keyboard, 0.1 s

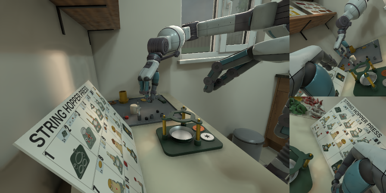R 10 185 565, -1 100 0, -61 -1 -79, 3, tips 21 41 153, 24 74 155, 9 56 79. L 197 110 251, -27 90 35, 54 44 -71, 119, tips 21 14 152, 30 -130 154, 6 -130 154. Base. Camera 344, -2 30 95, 100 7 0

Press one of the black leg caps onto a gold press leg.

R> d9 s19 q2 x3
